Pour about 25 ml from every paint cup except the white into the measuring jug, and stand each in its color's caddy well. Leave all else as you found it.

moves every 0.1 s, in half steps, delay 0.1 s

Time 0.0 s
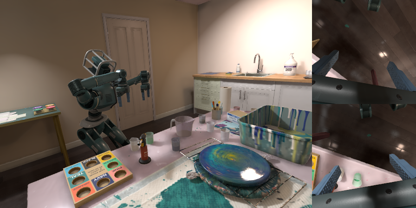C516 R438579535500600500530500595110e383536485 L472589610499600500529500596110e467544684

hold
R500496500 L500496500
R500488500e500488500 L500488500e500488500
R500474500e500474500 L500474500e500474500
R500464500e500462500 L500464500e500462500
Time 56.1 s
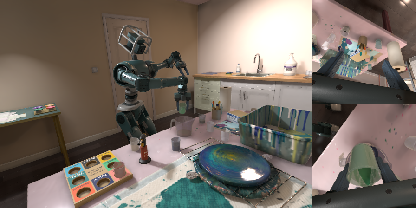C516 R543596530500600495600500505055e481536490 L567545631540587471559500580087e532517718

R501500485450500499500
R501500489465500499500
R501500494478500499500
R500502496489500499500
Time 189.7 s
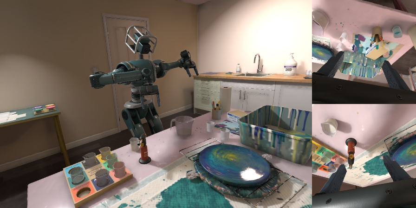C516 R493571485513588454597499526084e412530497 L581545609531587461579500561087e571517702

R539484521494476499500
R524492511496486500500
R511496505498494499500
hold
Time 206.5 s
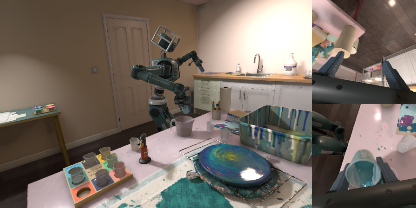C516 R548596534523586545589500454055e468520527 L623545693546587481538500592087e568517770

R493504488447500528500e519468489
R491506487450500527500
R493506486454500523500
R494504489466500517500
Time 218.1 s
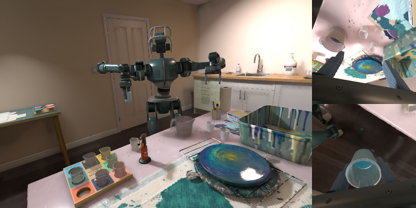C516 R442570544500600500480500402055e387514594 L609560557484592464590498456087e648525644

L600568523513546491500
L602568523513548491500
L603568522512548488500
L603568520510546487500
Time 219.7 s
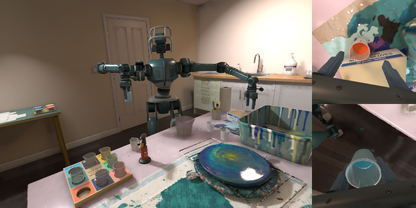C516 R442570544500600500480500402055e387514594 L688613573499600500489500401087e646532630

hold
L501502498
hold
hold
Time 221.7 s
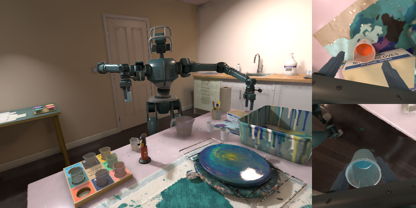C516 R442570544500600500480500402055e387514594 L685616576501600500487500401080e647532634

L498538499499498502495
L500548500
L500554500500498500497
L500550500
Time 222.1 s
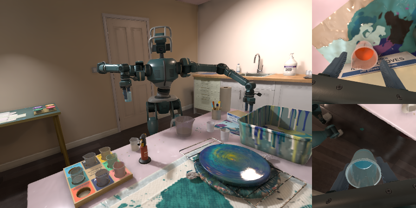C516 R442570544500600500480500402055e387514594 L685626576500600500488500401072e646536629

L500542500500500500492
L500530500
L500520500
hold
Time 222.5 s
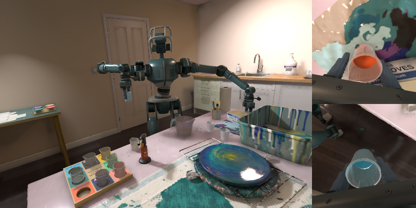C516 R442570544500600500480500402055e387514594 L685633576500600500489500401064e645539626

hold
L500500500
L500500500500500500493
hold
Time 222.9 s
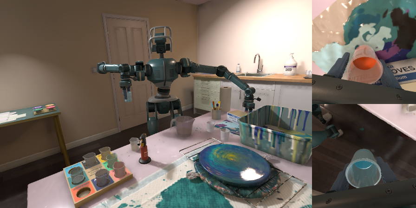C516 R442570544500600500480500402055e387514594 L685633576500600500488500401061e645540626

L500500500500500500493
L500500500500500500493
hold
L500500500500500500493
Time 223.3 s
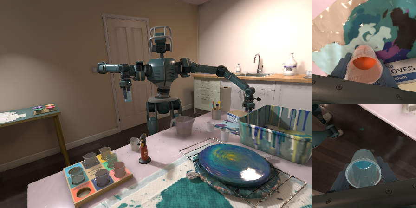C516 R442570544500600500480500402055e387514594 L685633576500600500488500401055e645540626

hold
hold
L500492500
L500482500
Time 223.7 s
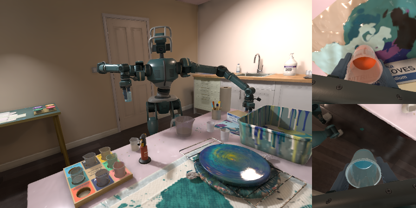C516 R442570544500600500480500402055e387514594 L685633576500600500488500401055e645539626

L500466500
L500450500
L502426501
L500410500
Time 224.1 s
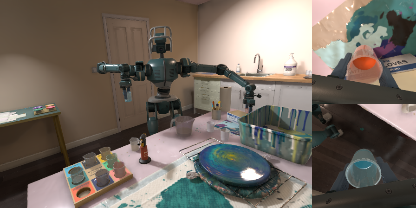C516 R442570544500600500480500402055e387514594 L686622576500600500488500401055e646535631

L498398499
L493396497500502500500
L479406492500506500500
L462422487500510500500
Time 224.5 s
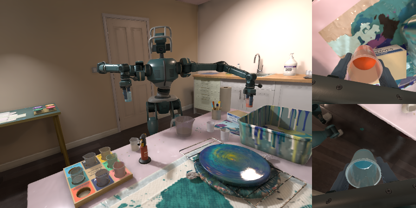C516 R442570544500600500480500402055e387514594 L683601575500600499487499401055e648529639

L440444476500516500500
L422466468500522500500
L404484459502526501500e502492492
L394494457502528501500e502494481
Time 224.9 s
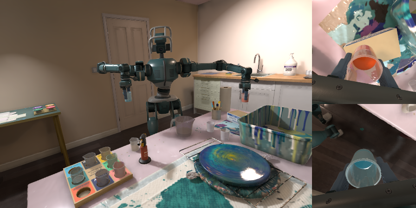C516 R442570544500600500480500402055e387514594 L668592569500600500472500404055e648528640

L389500454499530502500e501496474
L388502456499530502500e500500467
L388500456500530500500e496498456
L391500455500530500500e496498447
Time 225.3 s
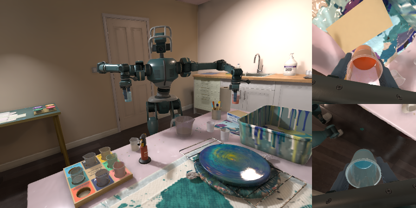C516 R442570544500600500480500402055e387514594 L644592559500600500451500413055e647527633

L391500455500530500500
L388500456499530502500
L388500456499530502500
L391500455502530501500
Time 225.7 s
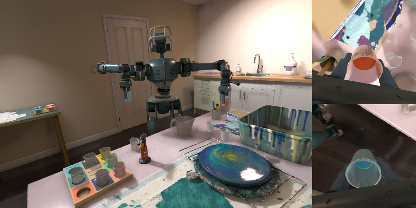C516 R442570544500600500480500402055e387514594 L620593549500600499433499426055e644527619

L391498455500530500500e471496420
L389498454500530500500e463494419
L389498454500530500500e455498417
L391500455499530502500e447502415
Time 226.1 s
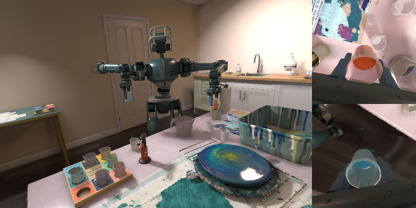C516 R442570544500600500480500402055e387514594 L596592539500600500418500443055e636527601

L390500457499528502500e444502423
L390500457500528500500e435504423
L391500455500530500500e426502423
L391500455500530500500e419504429
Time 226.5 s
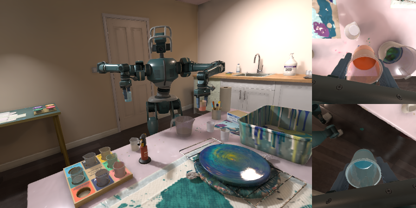C516 R442570544500600500480500402055e387514594 L572593529500600501407500462055e622528584

L391498455497530501500e417502437
L390500457497530501500e410504442
L398504459499528502500e410506451
L407508463500524500500
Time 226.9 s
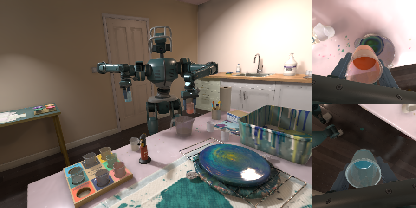C516 R442570544500600500480500402055e387514594 L549593520500600501401500484055e602529571

L428512470498520499500
L448514478497514501500
L471512486499508502500
L486510493
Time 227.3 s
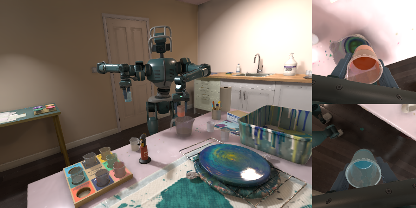C516 R442570544500600500480500402055e387514594 L537596515500600500400500495055e590531567

L495508497500502500500
hold
hold
hold
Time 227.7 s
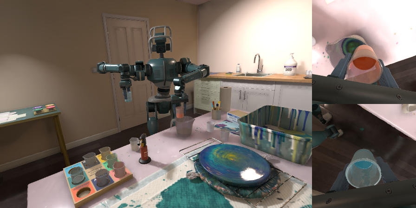C516 R442570544500600500480500402055e387514594 L536597515500600500400500496055e589532567

L501500503494500504500
L500500500484498510500
L499500497474498519500
L496498494466500526500
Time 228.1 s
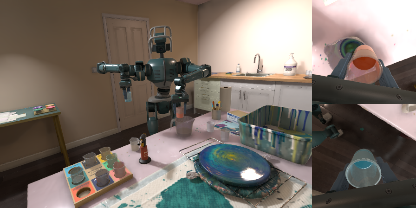C516 R442570544500600500480500402055e387514594 L536597514493599489400492495055e596532569

L496498494461502532500
L495498496460500534500e574516539
L496500498458500533500
L496500498458500533500
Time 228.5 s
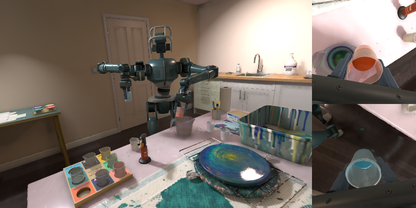C516 R442570544500600500480500402055e387514594 L535597513471587460405469502055e612536577

L496500498460500534500
L497498496461500532500
L499498497463500527500
L499498497467500524500
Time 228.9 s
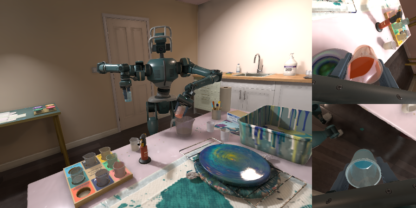C516 R442570544500600500480500402055e387514594 L535597513453563438415450514055e621548588

L499500497472500522500
L500500500476500518500
L502496501483500512500
L502492501489500508500
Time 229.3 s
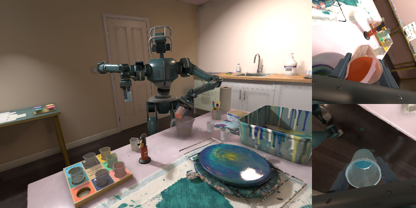C516 R442570544500600500480500402055e387514594 L535597513446545429422442523055e624559596

hold
hold
hold
hold
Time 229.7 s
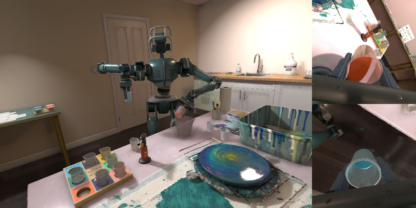C516 R442570544500600500480500402055e387514594 L535596513445543428423441525055e624560597

L500500500498500499500
hold
hold
hold
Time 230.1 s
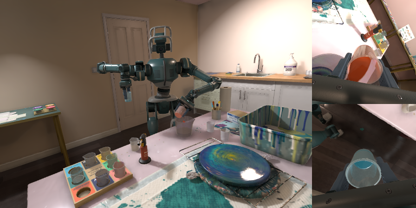C516 R442570544500600500480500402055e387514594 L535596513445542428423442525055e624561597

hold
hold
L501500498
hold
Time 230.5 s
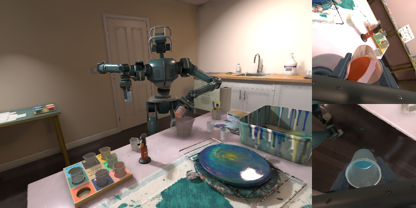C516 R442570544500600500480500402055e387514594 L535596513445542428423442525055e624561597

hold
hold
hold
hold
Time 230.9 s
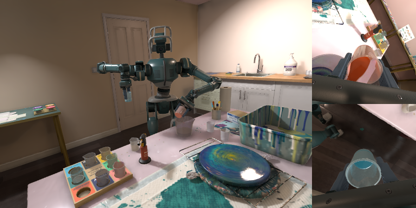C516 R442570544500600500480500402055e387514594 L535596513445542428423442525055e624560597

hold
hold
hold
hold
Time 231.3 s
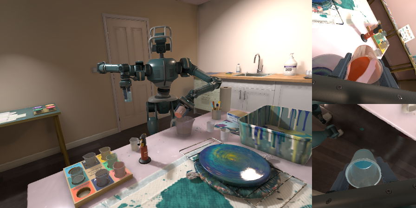C516 R442570544500600500480500402055e387514594 L535596513445542428423442525055e624560597

hold
L498504499507500494500
L498506499516500490500
L496504498526500481500
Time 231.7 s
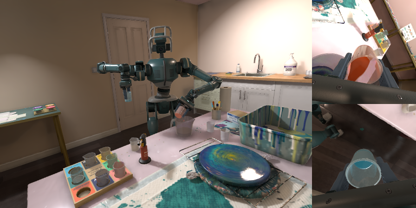C516 R442570544500600500480500402055e387514594 L535597512447548430421443522055e623557594

L497502501535500472500
L501500503542500467500e468410436
L505502504546500464500
L505502509546502464500
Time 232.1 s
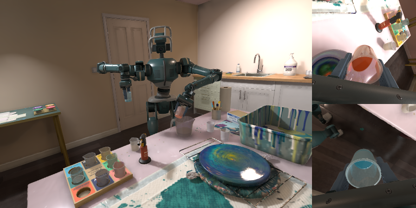C516 R442570544500600500480500402055e387514594 L535597513461576448409459507055e617539582

L507502510546500464500
L507504512547500467500
L508506515547500467500
L508506515542500467500
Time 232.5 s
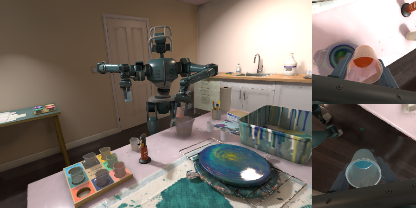C516 R442570544500600500480500402055e387514594 L537598515483596479402482497055e604530572

L509504513536500470500
L508504511527500480500
L506504507517500488500
L503502504508500493500
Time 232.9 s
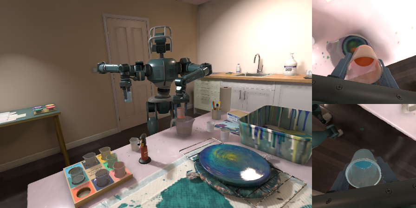C516 R442570544500600500480500402055e387514594 L538598517499600499400499496055e593529568

hold
hold
hold
hold
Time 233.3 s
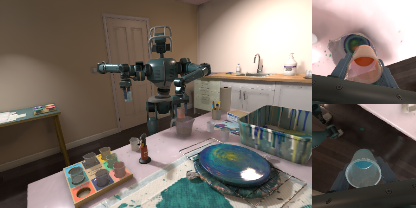C516 R442570544500600500480500402055e387514594 L538598518501600501400501496055e592529567

L506498505
L515496511
L529492523
L542488533
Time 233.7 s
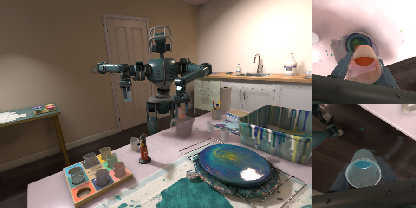C516 R442570544500600500480500402055e387514594 L541598520501600500400501496055e596529569

L560482546
L573476556e585476544
L583474563e588474552
L588476568
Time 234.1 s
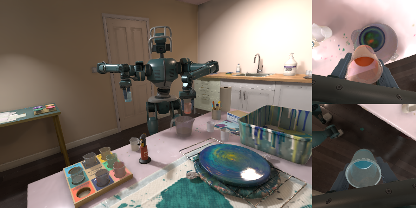C516 R442570544500600500480500402055e387514594 L556593532500600500400500496055e613524578

L589476568
L589474568
L585474564
L579478562
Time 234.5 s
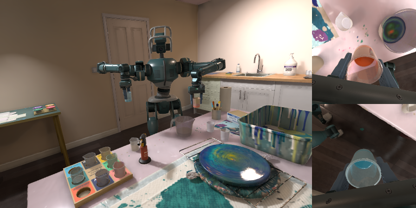C516 R442570544500600500480500402055e387514594 L575588546500600500400500495055e631522594

L567482551e546488570
L552486540
L535490525
L519494516
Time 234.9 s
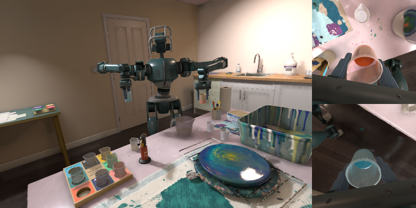C516 R442570544500600500480500402055e387514594 L586585555500600501400500496055e639521607

L508496506
hold
hold
hold
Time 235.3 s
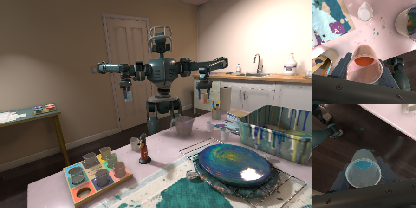C516 R442570544500600500480500402055e387514594 L587584556500600501400500496055e640521608

B501499498
B504495493
B508490486
B513485478
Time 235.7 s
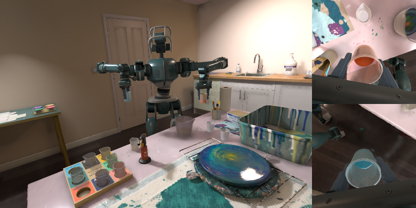C516 R439570543500600500478500402055e384514595 L584584553500600501400500498055e637521604

B517480470
B520475464
B523471459
B526467454
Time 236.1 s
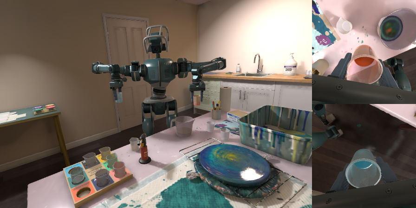C516 R419570542500600500468500405055e370514599 L565584536500600501400500508055e623521582

L500500500 B528465450
B529463447
B529462445
B530461444
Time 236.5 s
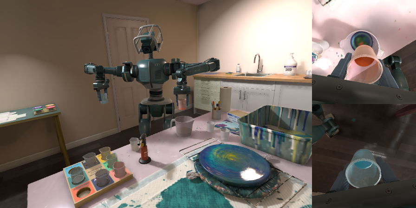C516 R389570543500600500454500411055e350514607 L532584515500600501403500524055e597521551

B530462445
B529463447
B527465450
B525468454
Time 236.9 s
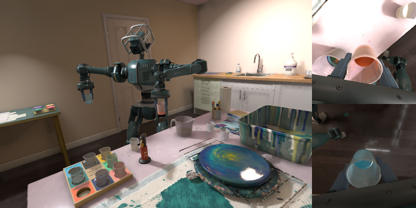C516 R360570550500600500440500420055e331514620 L496584499501600501408500539055e566521524

B523471459
B520475464
B516480470
B512485478
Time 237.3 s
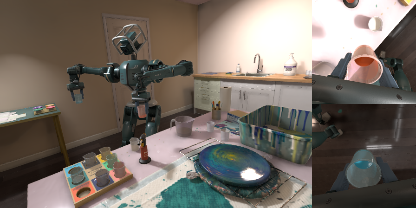C516 R340570558500600500432500427055e320514630 L470584492501600501413500549055e542521509

L502500501499500502500 B508490485
B504495493
B504497500
B510494506
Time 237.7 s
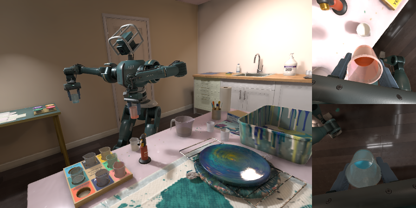C516 R335570560500600500430500429055e316514632 L463584490500600500414500551055e536521506

B519489510
B528483514
B536478518
B543474522
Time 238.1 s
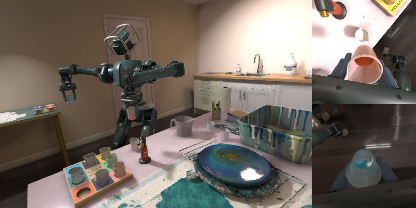C516 R327570548500600500433500426055e305514619 L457584484500600500412500548055e529521502

B548470525
B553468527
B556466529
B558465530
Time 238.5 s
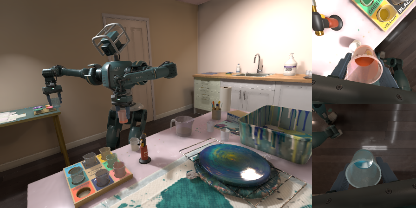C516 R310570523500600500439500421055e283514593 L446584470500600500409500540055e516521494

B558465530
B558466529
B555468528
B551470526
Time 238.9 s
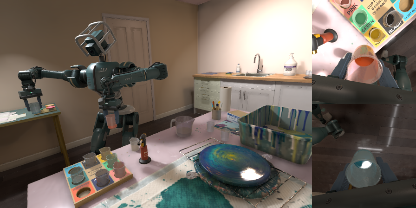C516 R294570495500600500446500416055e261514562 L434584454500600500405500532055e502521484

B545473524
B538476520
B531481516
B523486512
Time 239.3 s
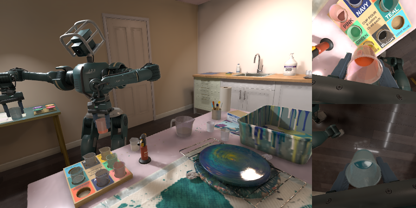C516 R285570474500600500451500413055e248514539 L427584442500600500403500526055e493521476

B515491508
hold
hold
hold
